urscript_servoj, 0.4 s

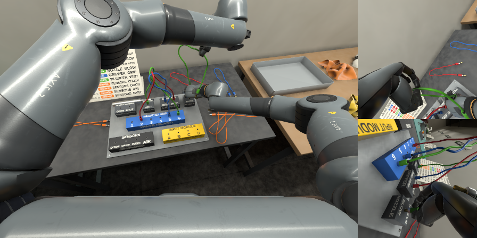R joints 59 43 -92 77 45 1 -17, 684 -65 97, 63 6 -78, 4 99 10, 6, tips 16 35 123, 24 56 125, 6 58 125, -13 51 121. L joints 108 10 -101 59 77 -79 73, 678 -87 364, -2 34 -94, -100 -9 -1, 0, tips 18 -37 108, 24 -53 109, 6 -45 63, -14 -43 57. Torso joints 773. Base. Head 0 57. Camera 119 0 715, 54 0 -84, 0 -100 0
servoj([1.0296, 0.7495, -1.6052, 1.3356, 0.7869, 0.0112, -0.2966]) # right
rq_move(239) # right
set_thumb([0.016, 0.035, 0.123]) # right
set_index([0.024, 0.056, 0.125]) # right
set_middle([0.006, 0.058, 0.125]) # right
set_ring([-0.013, 0.051, 0.121]) # right
servoj([1.8800, 0.1689, -1.7596, 1.0342, 1.3393, -1.3773, 1.2716]) # left
rq_move(255) # left
set_thumb([0.018, -0.037, 0.108]) # left
set_index([0.024, -0.053, 0.109]) # left
set_middle([0.006, -0.045, 0.063]) # left
set_ring([-0.014, -0.043, 0.057]) # left
set_torso([0.773])
set_base([0.000, 0.000, 0.0000])
set_head([-0.0006, 0.9994])

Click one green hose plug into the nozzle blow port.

servoj([1.0438, 0.7252, -1.6273, 1.3008, 0.8013, 0.0263, -0.2924]) # right
rq_move(255) # right
set_thumb([0.022, 0.066, 0.108]) # right
set_index([0.022, 0.036, 0.115]) # right
set_middle([0.006, 0.044, 0.118]) # right
servoj([1.8792, 0.1672, -1.7594, 1.0299, 1.3400, -1.3767, 1.2692]) # left
rq_move(254) # left
set_thumb([0.018, -0.044, 0.105]) # left
set_index([0.024, -0.046, 0.106]) # left
set_ring([-0.013, -0.042, 0.056]) # left
set_base([0.000, 0.000, 0.0001])
